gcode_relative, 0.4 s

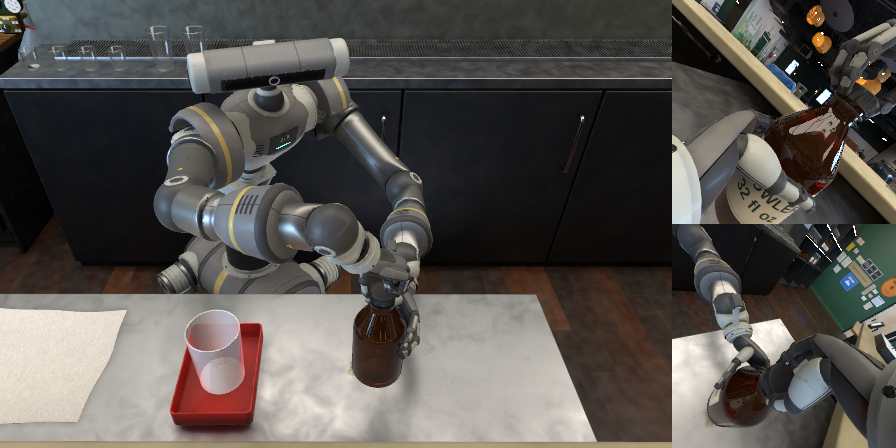R 755 -218 208, 0 0 -100, 36 93 0, 36, tips 12 14 104, 21 62 105, 4 63 105, -8 34 52, -17 34 47. L 756 -211 101, 0 -100 -8, -100 0 0, 81, tips 13 12 103, 17 -90 103, 4 -89 106, -11 -89 103, -24 -84 88. Camera 1132 -704 838, -56 55 -62, 71 71 0

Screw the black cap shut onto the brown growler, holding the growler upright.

T1 G91 G1 X0.4 Y1.2 Z-0.3 A0.1 B0.0 C-38.6 S20.5
T1 M100 (thumb) 0.8 7.1 -5.9
T1 M100 (index) -1.3 -3.6 -2.1
T1 M100 (middle) 0.0 -3.4 -2.0
T1 M100 (ring) 0.1 0.0 -2.6
T1 M100 (little) -0.7 -0.4 -2.9
T2 G91 G1 X0.0 Y0.0 Z0.0 A0.0 B0.0 C0.0 S74.4
